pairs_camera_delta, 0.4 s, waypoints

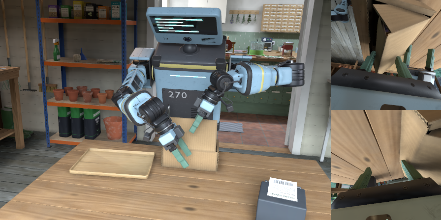R 73 168 1077, 57 81 14, 17 -28 94, 85. L 107 67 1184, -48 84 25, -16 20 -97, 56. Camera 513, 3 -96 -26

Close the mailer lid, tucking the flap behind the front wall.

R: position x=-1 y=+1 z=+0 rotation rx=-0.5 ry=-0.1 rz=+0.2 | L: position x=+2 y=+16 z=+17 rotation rx=-8.4 ry=-0.6 rz=+1.1 grip=-1
